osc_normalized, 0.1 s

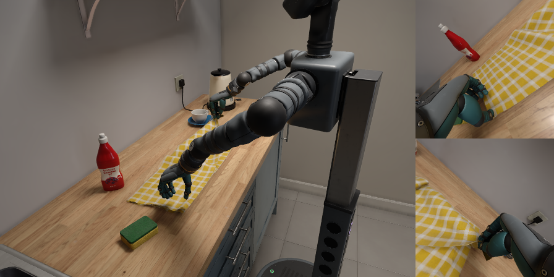R 519 -89 112, 13 5 -99, 94 31 14, 0, tips 15 36 125, 21 50 126, 4 51 125, -12 47 122, -28 49 109. L 329 416 61, -2 0 -100, -99 -13 1, 36, tips 15 -21 124, 21 -72 126, 4 -72 126, -12 -73 122, -27 -75 110. Camera -202 962 639, 53 -72 -45, -82 -58 -4

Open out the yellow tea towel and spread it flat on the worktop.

[0.000, 0.000, 0.000, 0.000, 0.000, 0.000, 1.00, 0.000, 0.000, 0.000, 0.000, 0.000, 0.000, 0.000, 0.000, 0.000, 0.000, 0.000, 0.000, 0.000, 0.000, 0.000, -0.003, 0.013, -0.016, -0.001, 0.002, -0.028, 0.21, 0.000, 0.000, 0.000, 0.000, -0.007, 0.000, 0.000, -0.012, 0.000, 0.000, 0.000, 0.000, 0.000, -0.006, 0.000]
